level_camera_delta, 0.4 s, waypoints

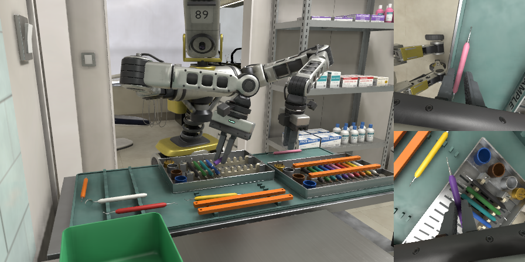R 67 296 795, -30 95 -10, -90 -25 35, 9. L 322 329 1026, -4 99 14, 29 14 -95, 19. Base. Camera 370, 0 27 96, 100 0 0

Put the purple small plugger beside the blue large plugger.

R503517551519441526491 L500499500 B500500500
